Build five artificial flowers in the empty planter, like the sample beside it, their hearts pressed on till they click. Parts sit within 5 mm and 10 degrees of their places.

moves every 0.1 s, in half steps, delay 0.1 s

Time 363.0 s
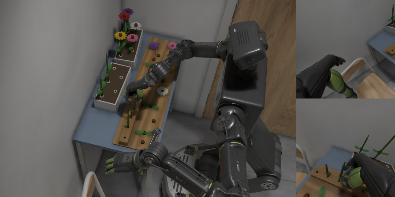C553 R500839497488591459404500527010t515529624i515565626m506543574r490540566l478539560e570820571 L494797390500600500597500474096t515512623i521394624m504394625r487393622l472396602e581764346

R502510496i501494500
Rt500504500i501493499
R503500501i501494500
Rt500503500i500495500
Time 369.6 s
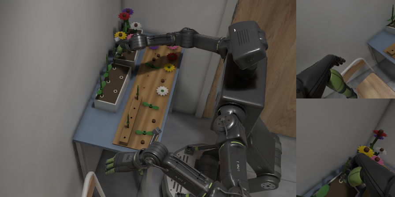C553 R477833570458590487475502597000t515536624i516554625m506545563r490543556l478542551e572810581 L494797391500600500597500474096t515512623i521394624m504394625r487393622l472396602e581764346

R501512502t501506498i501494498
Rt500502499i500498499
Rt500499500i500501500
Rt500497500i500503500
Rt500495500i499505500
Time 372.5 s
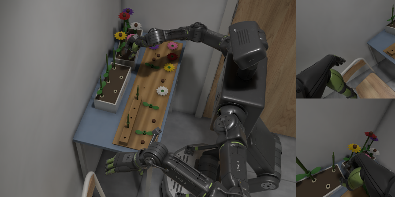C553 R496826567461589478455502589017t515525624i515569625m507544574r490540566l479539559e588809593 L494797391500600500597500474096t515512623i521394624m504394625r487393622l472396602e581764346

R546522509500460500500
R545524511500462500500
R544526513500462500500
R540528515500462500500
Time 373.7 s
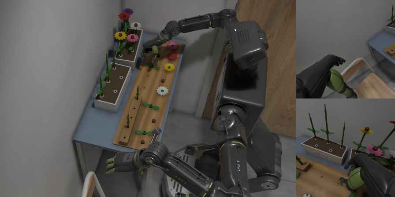C553 R522846576492590457402501521017t515525624i515569625m507544574r490540566l479539559e625796606 L495797391500600500597500474096t515512623i521394624m504394625r487393622l472396602e581764346

R523534528501462502500
R519534530501462502500
R518534531500460500500
R513532535500460500500
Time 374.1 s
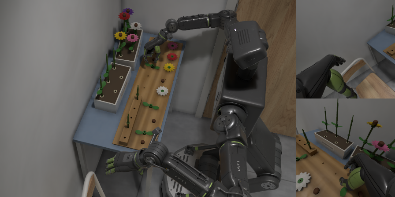C553 R527852582501590457400500497017t515525624i515569625m507544574r490540566l479539559e624798605 L495797391500600500597500474096t515512623i521394624m504394625r487393622l472396602e581764346

R508530535500462500500
R503524531501468502500
R500518526501472502500
R498514523502478499500
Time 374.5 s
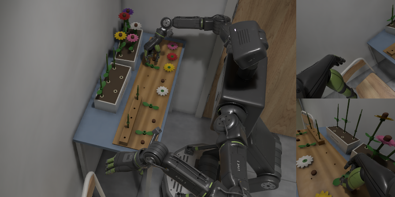C553 R529859589513590459404500471017t515525624i515569625m507544574r490540566l479539559e617805603 L494797391500600500597500474096t515512623i521394624m504394625r487393622l472396602e581764346

R497510518502484499500
R498506511500490500500
R500502507500492500500
R500500504
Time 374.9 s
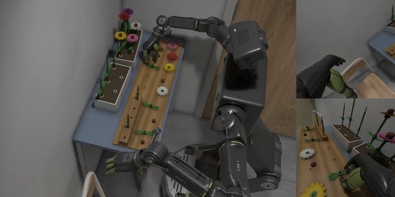C553 R528862593518590461409500459017t515525624i515569625m507544574r490540566l479539559e610808601 L494797391500600500597500474096t515512623i521394624m504394625r487393622l472396602e581764346

R500500504501498502500
hold
hold
hold
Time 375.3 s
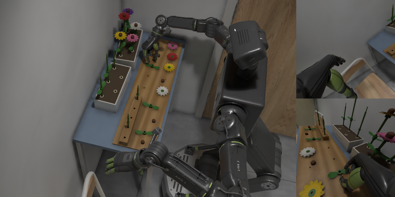C553 R528862594518590461410499457017t515525624i515569625m507544574r490540566l479539559e609808601 L494797391500600500597500474096t515512623i521394624m504394625r487393622l472396602e581764346

hold
hold
hold
hold
R499498498
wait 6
R500510488
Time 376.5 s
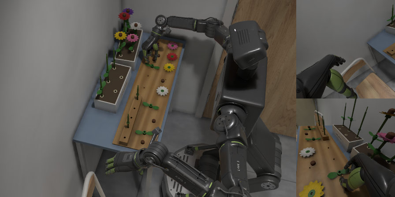C553 R528862594518590461410500457017t515525624i515569625m507544574r490540566l479539559e609808601 L494797391500600500597500474096t515512623i521394624m504394625r487393622l472396602e581764346

R500520478502498499500
R503524479
R505522485t500504500i500496500
R504516491
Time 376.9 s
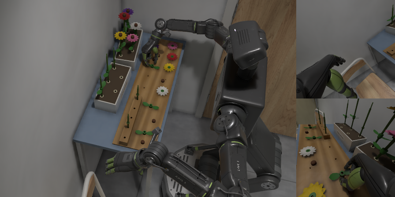C553 R528866591519591462410500456017t515525624i515569625m507544574r490540566l479539559e609810600 L494797391500600500597500474096t515512623i521394624m504394625r487393622l472396602e581764346

R504510495i500496500
Rt500503500i500496500
R502500499i500496500
Rt500503500i500495500
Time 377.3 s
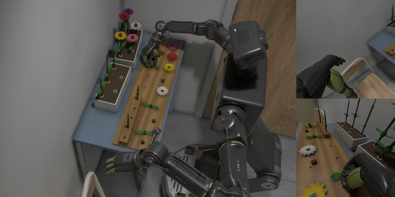C553 R528868590519591462410500456009t515530624i515564625m507544574r490540566l479539559e609811599 L494797391500600500597500474096t515512623i521394624m504394625r487393622l472396602e581764346

Ri501495500
Rt500503500i501495500
Rt499500500i500498499
R501496502t500505499i500495498m500500498r500501498l500501499
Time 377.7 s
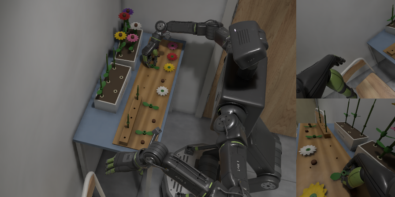C553 R528868589519591462410500456006t515531624i516561626m507544574r490540566l479539559e609811599 L494797391500600500597500474096t515512623i521394624m504394625r487393622l472396602e581764346

R501478502500502500500m500500497r500500497l501500497e505484508
R500454500500506500500t501506499m500500497
R500428500500512500500t501504499i501497499m500500497r500500497l501500497
R500408500500518500500m500500497
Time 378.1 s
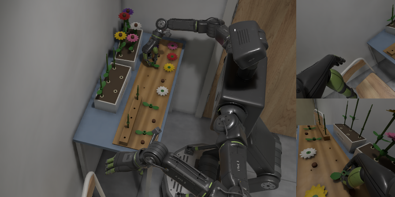C553 R528862589518591462409501458005t515531624i516560625m507544571r490540563l479539557e610808601 L494797391500600500597500474096t515512623i521394624m504394625r487393622l472396602e581764346

R499396498500528500500r500501498l500501499
R498396497500534500500l500501499
R495398496500538500500
R491398494500538500500
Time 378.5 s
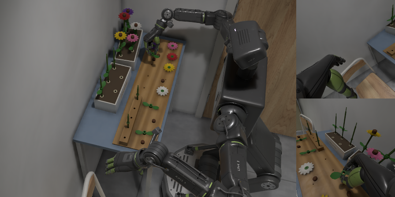C553 R527841589510591459402501478006t516531624i516560625m507544569r490541561l479540555e619799605 L495797391500600500597500474096t515512623i521394624m504394625r487393622l472396602e581764346

R489398490500538500500
R486398490500538500500
R484400489498538501500
R483402487498538501500
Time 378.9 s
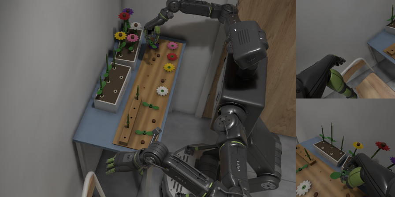C553 R524819587498591458400500506006t516531624i516560625m507544569r490541561l479540555e624790607 L495797391500600500597500474096t515512623i521394624m504394625r487393622l472396602e581764346

R479400485500540500500t500504499i500496499m500500499r500501499e481482503
R475402483500540500500t500505499i500495499
R471402481500538500500t500506499m500500498r499501498l500500499
R467406478500538500500i501494498m500500498l500501498
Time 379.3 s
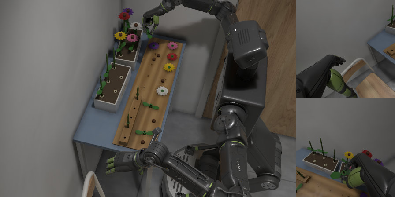C553 R519798583486591460406500534005t516532624i516560625m507544568r490542560l479540555e619786608 L495797391500600500597500474096t515512623i521394624m504394625r487393622l472396602e581764346

R462408474500538500500t500507498i501493498m500501498r500500498
R458412472500538500500m500501498
R450418470500538500500r500501498
R442426468500538500500
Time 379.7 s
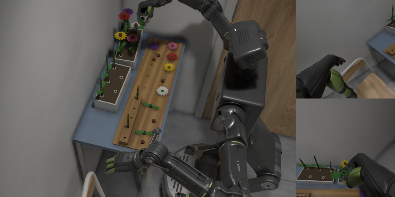C553 R510779578475591466419500559005t516532624i516560625m507545565r490542558l478541553e601783605 L494797391500600500597500474096t515512623i521394624m504394625r487393622l472396602e581764346

R431446466501538502500
R424470466501538502500
R423510473500538500500
R428546484500538500500e444502460
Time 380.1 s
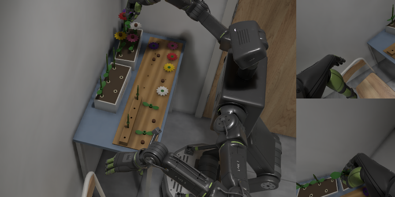C553 R494770571467591474439501579005t516532624i516560625m507545565r490543557l478541553e579775596 L494797391500600500597500474096t515512623i521394624m504394625r487393622l472396602e581764346

R444574498503538501500e463520471
R459586507501538502500e474530478
R473590513501536502500t500506499i501495499
R481586515501536502500t500504499i500496499m499499501r500499501
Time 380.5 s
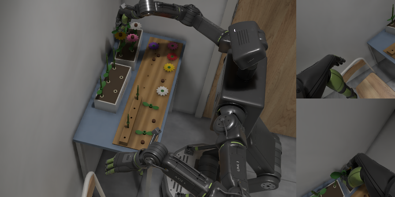C553 R482786571461591484463501593005t516532624i516560625m507545565r490543557l478541553e569778589 L494797391500600500597500474096t515512623i521394624m504394625r487393622l472396602e581764346

R487580513501532502500r500499502l500499501
R491566513500526500500m500499502
R496550512500520500500r500500502l501499502
R498538511500516500500
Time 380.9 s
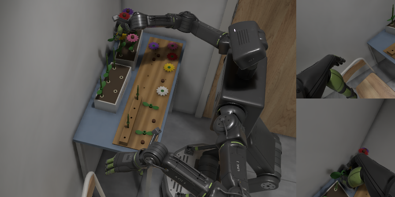C553 R479803574459591493485500599005t516532624i515560625m506544567r490542559l478540554e566786585 L494797391500600500597500474096t515512623i521394624m504394625r487393622l472396602e581764346

R500526507500510500500
R500516504500506500500
R502510503501504502500
R502506503
